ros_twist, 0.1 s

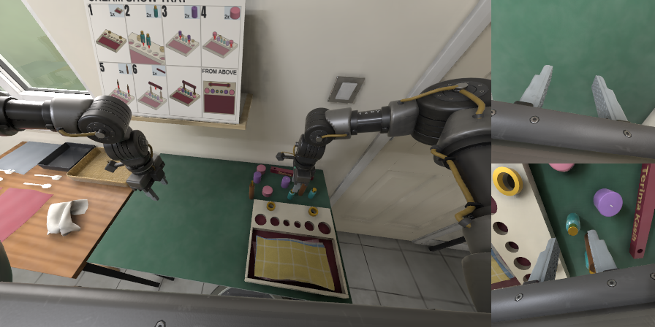R 516 -179 885, 0 1 -100, 99 -10 0, 40. L 425 322 952, 0 0 -100, 99 -10 0, 55. Base. Head 3 49. Camera 129 4 1443, 66 3 -75, 5 -100 0

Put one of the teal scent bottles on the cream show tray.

right_twist: {linear: {x: -0.001, y: -0.001, z: -0.082}, angular: {x: 0.00, y: 0.00, z: 0.00}}
right_gripper: {position: 0.040}
left_twist: {linear: {x: 0.000, y: 0.000, z: 0.000}, angular: {x: 0.00, y: 0.00, z: 0.00}}
left_gripper: {position: 0.055}
cmd_vel: {linear: {x: 0.000, y: 0.000}, angular: {z: 0.01}}
head: {pan: 0.00, tilt: 0.00}
